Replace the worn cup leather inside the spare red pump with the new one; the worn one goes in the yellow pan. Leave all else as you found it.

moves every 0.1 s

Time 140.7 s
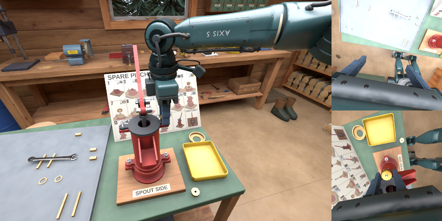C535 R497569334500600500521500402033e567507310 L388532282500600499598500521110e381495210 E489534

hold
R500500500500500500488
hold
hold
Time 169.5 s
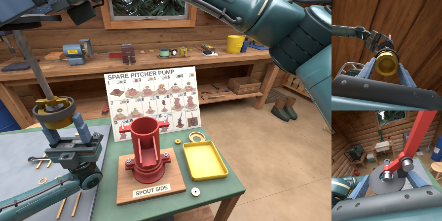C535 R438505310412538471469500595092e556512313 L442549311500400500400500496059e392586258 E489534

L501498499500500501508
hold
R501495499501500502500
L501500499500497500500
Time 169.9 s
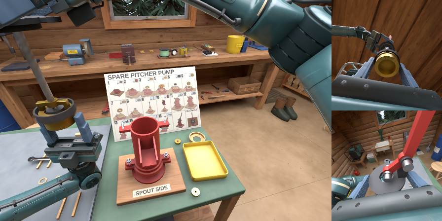C535 R438506310412538471469500595092e556513313 L443549311500400500400500496067e391585258 E489534

L501500499500478500500
R502495500 L501500499501457500500
L501499499501447500500
L500500500500446500500
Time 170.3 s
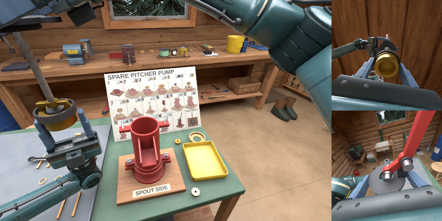C535 R438506310412538471469500595092e556513313 L443549311500400500410500455067e393589256 E489534

L500500499500446500500e505510493
L501500499500445500500
L501499499500445500500
L500500499501445500500
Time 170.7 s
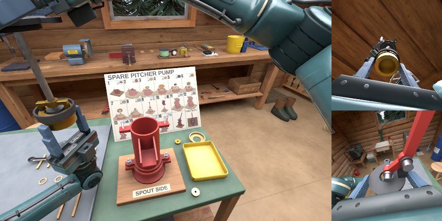C535 R438506310412538471469500595092e556513313 L443549311500400500480500402067e396594253 E489534

L500500499501445500500e507511493
L501500499500445500500
L501499499500446500500
L501499499500446500500
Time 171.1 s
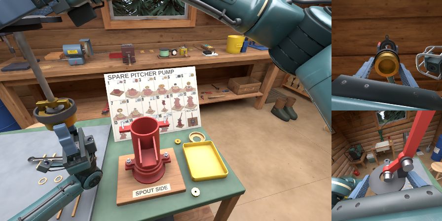C535 R438506310412538471469500595092e556513313 L443549311500400500557500418067e400600249 E489534

L500500499500445500500e512513492
L500500499500445500500
L500500499500445500500
L501500499500446500500
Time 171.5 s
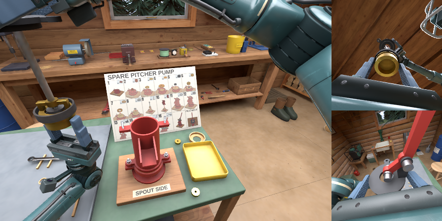C535 R438506310412538471469500595092e556513313 L443549311500400500599500486067e406606245 E489534

L501500499500446500500e518512493
L501499499501445500500
L500499499501445500500
L501500499500446500500
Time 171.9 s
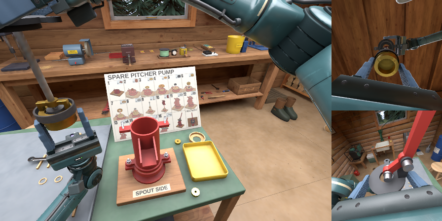C535 R438506310412538471469500595092e556513313 L443549311500400500584500554067e415611242 E489534

L501500499500446500500e523511493
L501500499500445500500
L500500499500445500500
L500500499501450500500
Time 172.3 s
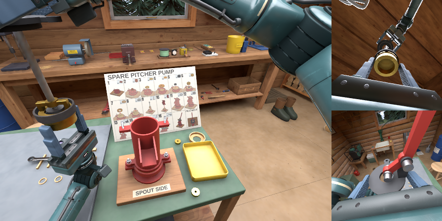C535 R438506310412538471469500595092e556513313 L443549311500400500509500600067e426616239 E489534

L501499499501468500500e516503498
hold
L500500499
hold
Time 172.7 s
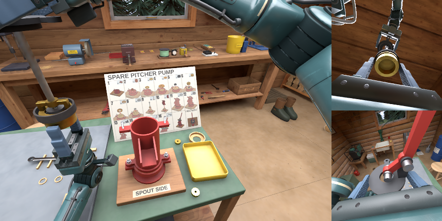C535 R438506310412538471469500595092e556513313 L443549311500400500481500598067e430617239 E489534

L500499499500500500500
hold
L501499499500500500484
hold
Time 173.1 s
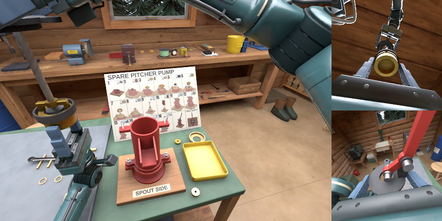C535 R438506310412538471469500595092e556513313 L443549311500400500481500598067e430617239 E489534

hold
hold
L500500499500503500500
L500500499500521500492
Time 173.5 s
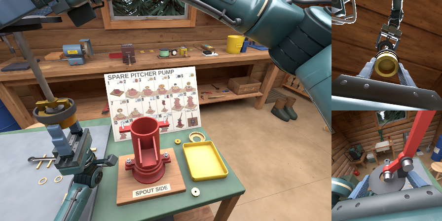C535 R438506310412538471469500595092e556513313 L443549311500400500481500598059e430617238 E489534

L500499499500542500500
L501499500500553500500e471491507
L501499500500555500500
L500499500500555501500
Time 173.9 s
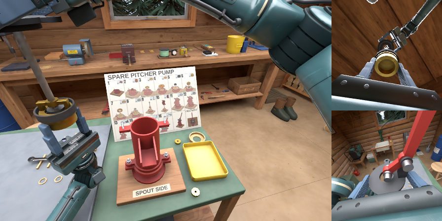C535 R438506310412538471469500595092e556513313 L443549311499400500541499591059e420614241 E489534

L500499499500556501500
L501499499500556501500e474486508
L501499499500556501500
L501499499500555501500
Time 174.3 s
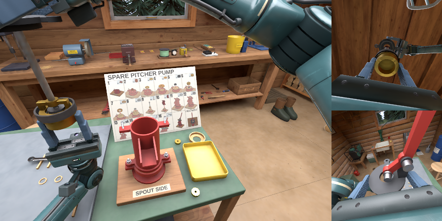C535 R438506310412538471469500595092e556513313 L443549311499400500598499521059e410608244 E489534

L501499499500555501500
L501499499500556501500e481484510
L501499499500556501500
L501499499500556501500
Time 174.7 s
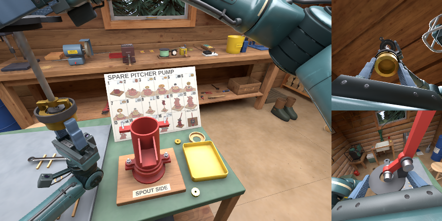C535 R438506310412538471469500595092e556513313 L443549311499400500587499451059e402602248 E489534

L501499499500555501500
L501499500501555501500e487484510
L500499500501555501500
L500499499500556501500
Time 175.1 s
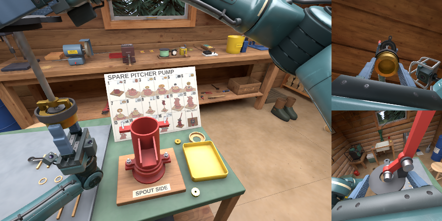C535 R438506310412538471469500595092e556513313 L443549312500400500514500401059e397596252 E489534

L501499499500556501500
R501496499 L501499499500556500500e492486510
L501499499500556500500
L501498499500556501500
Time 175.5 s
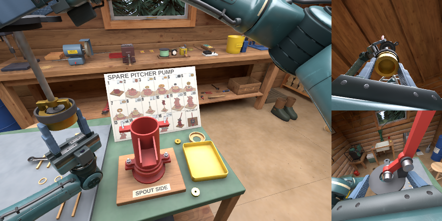C535 R438506310412538471469500595092e556513313 L443549311500400500436500423059e394591255 E489534

L501498499500556501500
L501499499500556501500e495487508
L501499500500555501500
L501499500500555501500
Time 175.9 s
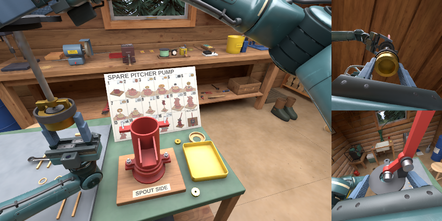C535 R438506310412538471469500595092e556513313 L443549311499400500400501495059e392586259 E489534

L501499499500553501500e496488507
L501499499500535501500
L501498499500514501500
hold
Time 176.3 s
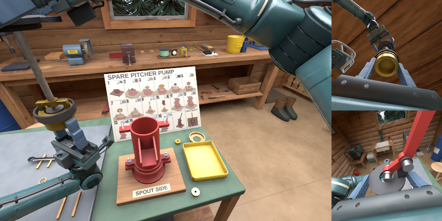C535 R438506310412538471469500595092e556513313 L443549311499400500411500545059e391583260 E489534

hold
L501499499500500501510
L501499499500500501508
hold
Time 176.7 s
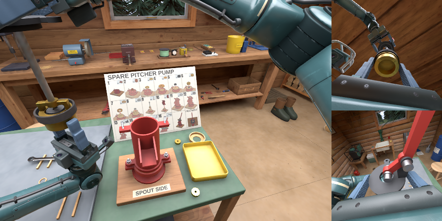C535 R438506310412538471469500595092e556513313 L443549311500400500411500546067e391583260 E489534

hold
L500500499500497500500
L500500499500479500500
L501500499501458500500
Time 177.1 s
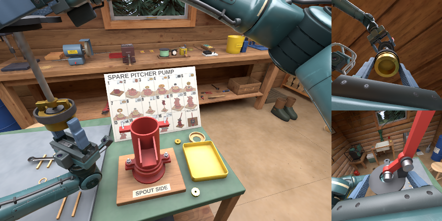C535 R438506310412538471469500595092e556513313 L443549311500400500409500541067e391583260 E489534

L501499499501447500500e504510495
L501500499500444500500
L500500499500444500500
L500500499500444500500e505511493
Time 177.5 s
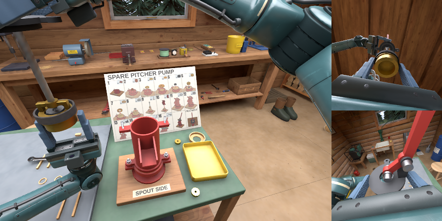C535 R438506310412538471469500595092e556513313 L443549311500400500410500456067e393588257 E489534

L501500500500444500500
L501500499500444500500
L501500499501444500500e506512493
L500499499501444500500
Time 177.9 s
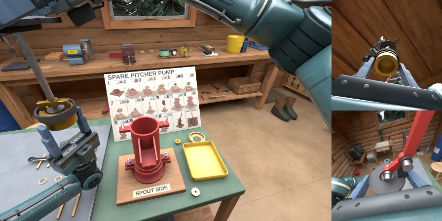C535 R438506310412538471469500595092e556513313 L443549311500400500472500404067e395593254 E489534

L500500499500444500500
L501500499500444500500
L501500499500444500500e509512492
L500500499500444500500
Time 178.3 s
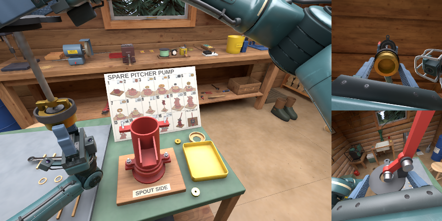C535 R438506310412538471469500595092e556513313 L443549311500400500552500415067e399599250 E489534

L500499499500444500500
L501500499500444500500
L501500499500444500500e515513492
L501500499500444500500
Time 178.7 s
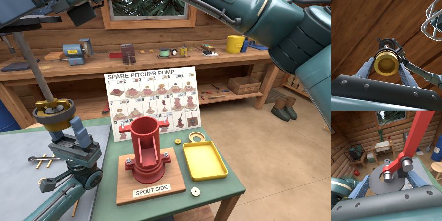C535 R438506310412538471469500595092e556513313 L443549311500400500596500471067e405605246 E489534

L500500499500445500500
L501500499500445500500
L501500499500444500500e521512493
L501500499501444500500
